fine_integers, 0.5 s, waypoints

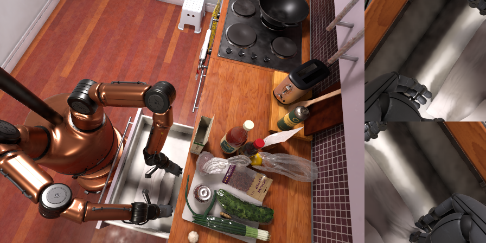R 563 232 749, 0 1 -100, 56 83 1, 1, tips 12 27 105, 16 42 105, 4 40 106, -11 39 102. L 430 346 752, 0 0 -100, -78 -63 0, 34, tips 13 -16 105, 17 -62 106, 3 -63 105, -11 -63 102. Camera 549 261 1833, -29 24 -93, 52 85 6
56324,23166,74927,-9192,-29988,-193,132,1218,2720,10465,1631,4203,10529,353,4020,10643,-1080,3852,10237,42985,34591,75153,-28321,13527,-5,3410,1255,-1585,10479,1745,-6238,10553,298,-6272,10522,-1066,-6329,10232

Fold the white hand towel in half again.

56323,23172,74922,-9197,-29985,-189,0,1472,4930,9608,1638,2951,9966,420,3189,10167,-1078,3919,10234,42811,34350,76472,-28330,13527,5,3452,1242,-1564,10499,1752,-6295,10560,290,-6325,10536,-1050,-6351,10199
